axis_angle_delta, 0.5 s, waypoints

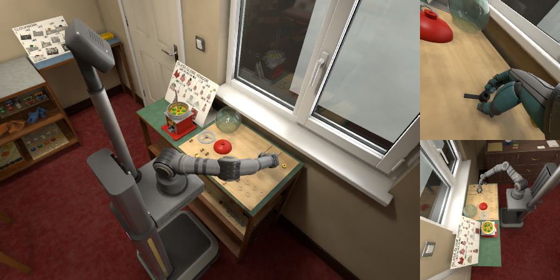R 534 -157 824, -11 18 -98, 86 51 0, 32, tips 13 17 105, 20 62 106, 5 61 105. Base. Camera -232 -569 1920, 46 49 -74, 73 -68 0

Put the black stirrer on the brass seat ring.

position: -0.1 0.0 -0.1; rotation: -0.06 0.86 0.51 0.1; gripper: 1.3; thumb: 0.0 0.8 0.0; index: 0.0 -1.3 0.0; middle: 0.0 -1.0 0.0
